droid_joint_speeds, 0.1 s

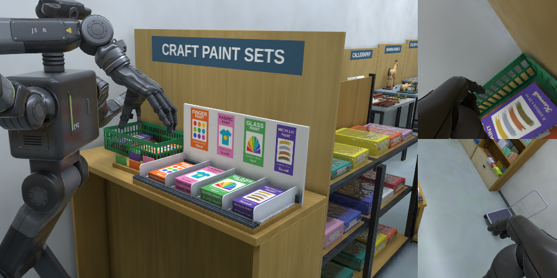R joints 3 122 18 119 106 -61 40, 381 -325 405, 0 0 -100, 100 0 0, 96, tips 15 -12 123, 21 106 124, 4 106 125, -13 107 122, -28 104 102. L joints -32 53 77 70 6 -105 71, -43 817 135, -4 -6 -100, 83 -56 0, 71, tips 15 12 123, 15 -105 124, 6 -43 74, -10 -40 66, -22 -39 60. Torso joints 381. Base. Camera 639 -1174 613, -13 96 -26, 99 14 2

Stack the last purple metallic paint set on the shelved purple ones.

[0.00, 0.00, 0.00, 0.00, 0.00, 0.00, 0.00, 0.00, 0.000, 0.000, 0.000, 0.000, 0.000, 0.000, 0.000, 0.000, 0.000, 0.000, 0.000, 0.000, 0.000, 0.000, 0.000, 0.20, -0.17, -0.30, -0.21, -0.07, 0.35, 0.16, 0.26, 0.000, 0.000, 0.000, 0.000, 0.000, 0.000, 0.000, 0.000, 0.000, 0.000, 0.000, 0.000, 0.000, 0.000, 0.000, 0.000, 0.000, 0.000, 0.00]
